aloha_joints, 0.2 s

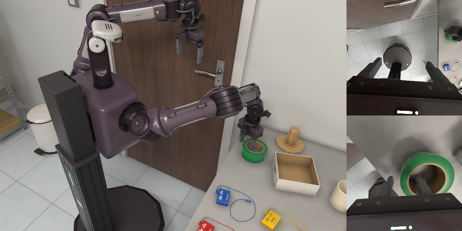R joints -47 135 25 88 -60 30 134, 521 -403 35, 0 0 -100, -19 -98 0, 54. L joints 165 -13 -141 67 -1 94 -140, 436 -88 396, 0 0 -100, 0 -100 0, 110. Torso joints 566. Base. Camera -370 -827 914, 55 57 -61, 72 -69 1
[2.885, -0.219, -2.458, 1.169, -0.017, 1.635, -2.446, 1.00, -0.813, 2.352, 0.443, 1.528, -1.051, 0.522, 2.344, 0.49, 0.566, 0.000, 0.000, 0.000]

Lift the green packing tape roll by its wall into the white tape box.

[2.885, -0.219, -2.458, 1.169, -0.017, 1.635, -2.446, 1.00, -0.828, 2.350, 0.445, 1.527, -1.040, 0.513, 2.349, 0.49, 0.566, 0.000, 0.000, 0.000]
